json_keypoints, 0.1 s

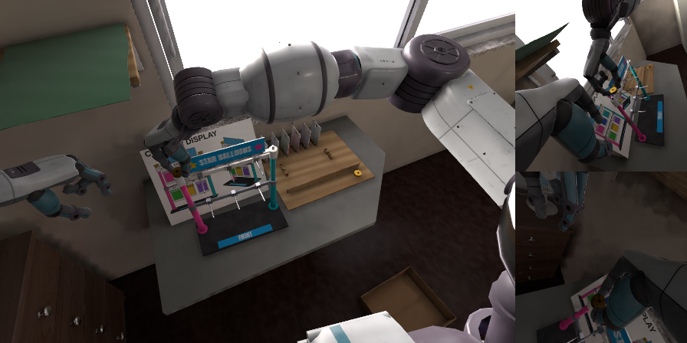R 598 417 371, -2 -1 -100, 60 80 -2, 11, tips 22 37 153, 24 80 154, 9 56 79. L 508 584 418, 15 -14 -98, -69 70 -20, 20, tips 22 -30 153, 23 -86 155, 8 -54 93. Base. Camera 132 279 865, 63 -9 -77, -21 -98 -5
{"right": {"points": [600.4, 418.6, 491.2, 589.0, 404.6, 371.6, 607.5, 429.1, 370.9], "thumb": [22.3, 36.9, 153.3], "index": [23.6, 80.3, 154.5], "middle": [8.6, 55.6, 79.1]}, "left": {"points": [490.2, 601.0, 535.6, 494.4, 598.2, 414.1, 521.9, 570.5, 422.2], "thumb": [21.7, -29.9, 153.0], "index": [22.8, -86.2, 154.7], "middle": [8.3, -54.2, 93.5]}, "base": [0.0, 0.0, 0.000]}

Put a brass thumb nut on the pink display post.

{"right": {"points": [616.8, 426.5, 488.1, 610.4, 418.4, 368.2, 622.6, 434.3, 368.1], "thumb": [23.6, 48.0, 150.3], "index": [25.0, 69.9, 151.7], "middle": [8.6, 55.1, 79.2]}, "left": {"points": [490.0, 600.8, 536.0, 494.2, 598.0, 414.5, 521.8, 570.1, 422.7], "thumb": [21.8, -29.9, 153.1], "index": [22.7, -86.5, 154.8]}, "base": [0.1, -0.1, 0.000]}
